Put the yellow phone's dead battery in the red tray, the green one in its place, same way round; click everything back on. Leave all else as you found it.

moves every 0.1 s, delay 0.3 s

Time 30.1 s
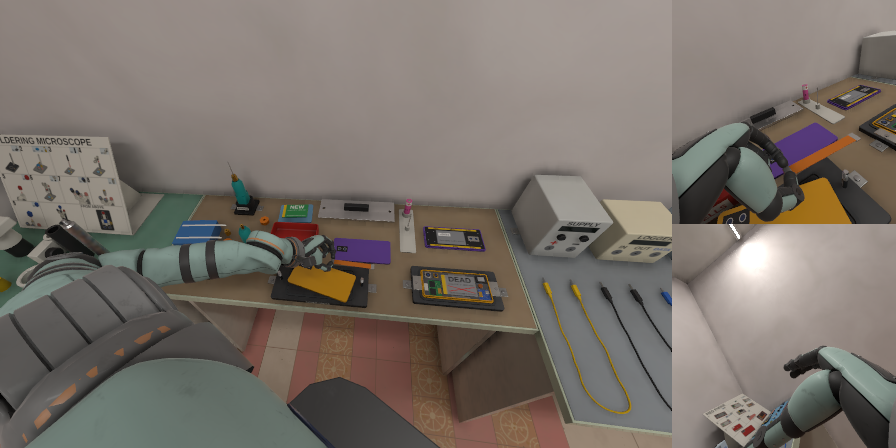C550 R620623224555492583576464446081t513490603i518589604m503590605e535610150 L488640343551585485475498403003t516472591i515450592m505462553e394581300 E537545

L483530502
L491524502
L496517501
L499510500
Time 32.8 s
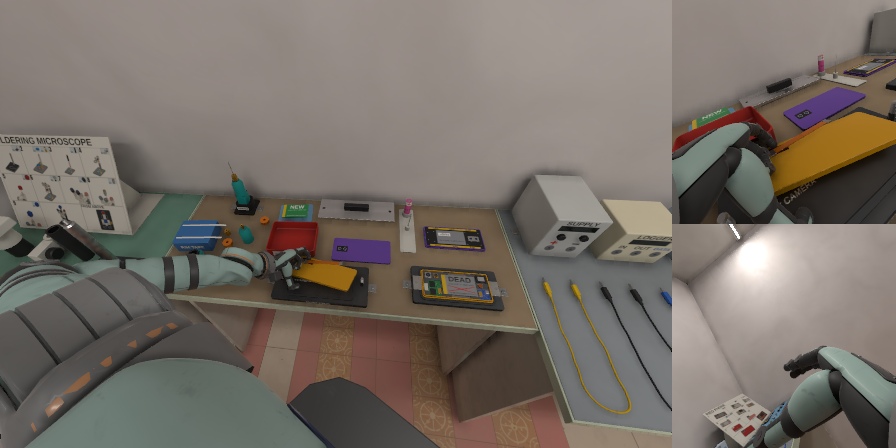C550 R620623224555492583576464446081t513490603i518589604m503590605e535610150 L473658346551585485473499404050t512500594i512413595m505463562e392582296 E537545

L501496499i501514501m500500501
L501492499i501513500
L502486498i500511500
L507478498i500504499e497486507
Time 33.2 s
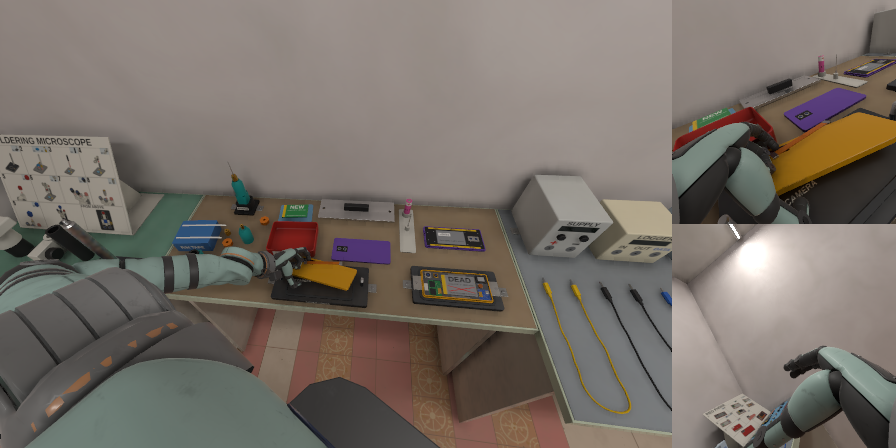C550 R620623224555492583576464446081t513490603i518589604m503590605e535610150 L473657346551585485473499404040t513495595i513422596m505463563e392582296 E537545

L513473498i500498500
L523469497500499500500i500496500
L534469496500498500500
L544477495500498500500
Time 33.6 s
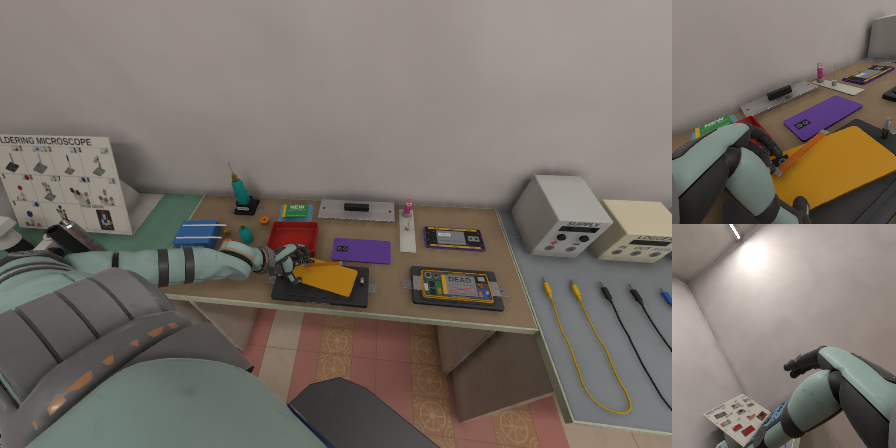C550 R620623224555492583576464446081t513490603i518589604m503590605e535610150 L476649345551585485474498404035t512494594i513430595m505463563e391577298 E537545

L550487494500498500500m500500499
L553493493500498500500
L554497493500498500500
L553498493501498500500e544539509
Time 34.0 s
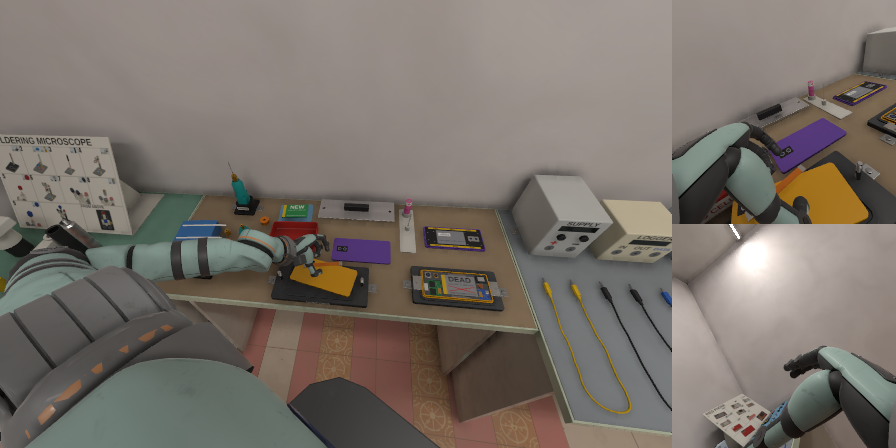C550 R620623224555492583576464446081t513490603i518589604m503590605e535610150 L494640343551585486477498403037t512494594i513427595m505463563e398586302 E537545

L553498493501498499500
L553499493500498499500
L552499494500498500500
L552498493500498500500
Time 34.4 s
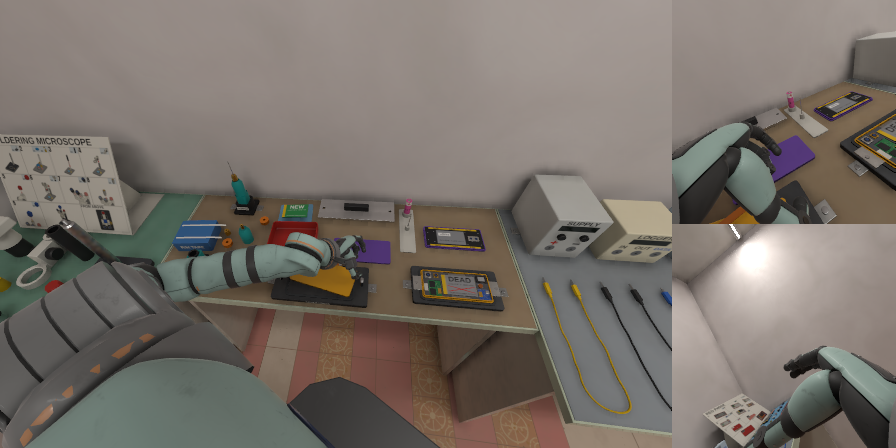C550 R620623224556492583576464446081t513490603i518589604m503590605e535610150 L517639340552585489480499402036t512494594i513427595m505463562e417603305 E537545

L553498493501498500500e554516502
L553499493501498500500e554511502
L551500494500498500500e552507499
L549506494500498500500e550504496
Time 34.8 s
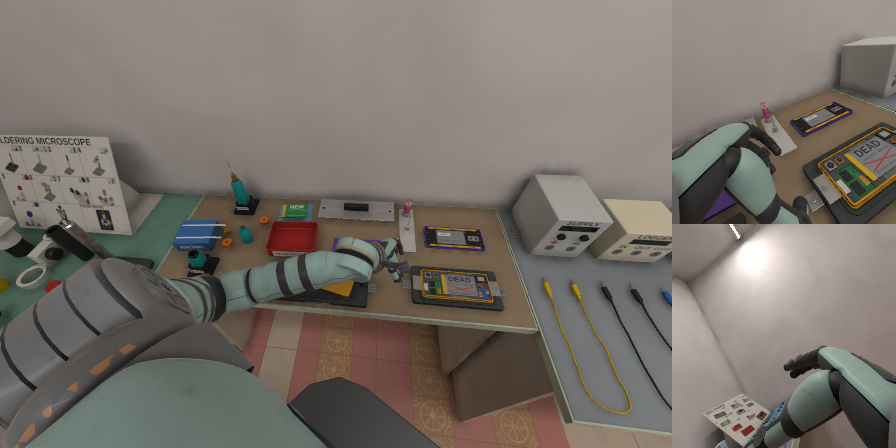C550 R620623224556492583576464446081t513490603i518589604m503590605e535610150 L540639337552585490483499401036t512494594i513427595m505463562e441614306 E537545

L547515494501498499500e545501495
L538524495501498499500e536499495
L527529496e526499494
L516526498500499500500e517499495
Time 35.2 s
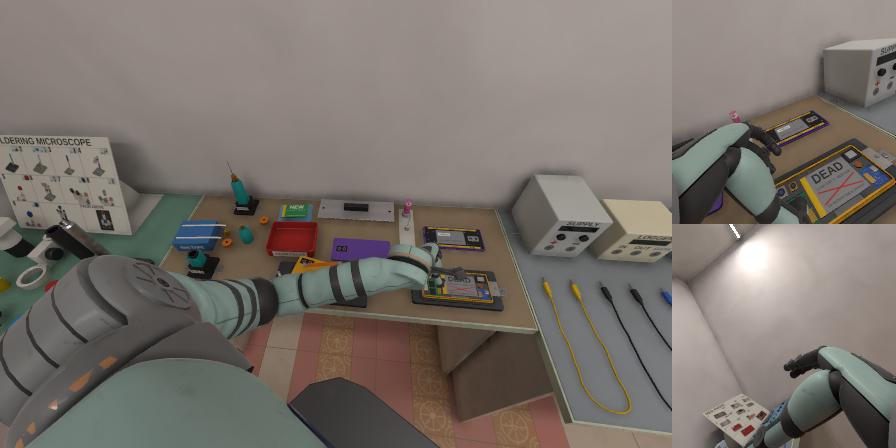C550 R620623224556492583576464446081t513490603i518589604m503590605e534610150 L563643335552585492486500401036t512494594i513427595m505463562e463616305 E537545

L507520499e510500497
L502510500500499499500e504500499
hold
L498499500
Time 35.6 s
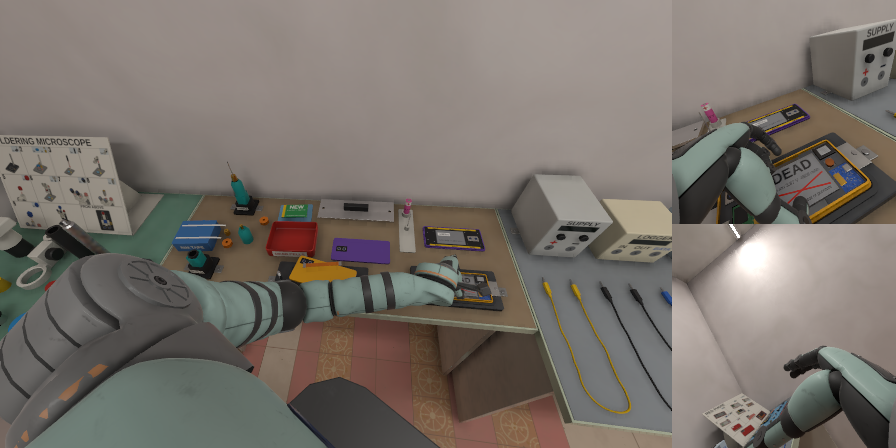C550 R620623224556492583576464446081t513490603i518589604m503590605e534610150 L572655334552585493487500401036t513494594i513427595m505463562e472615303 E537545

hold
hold
hold
L499504500
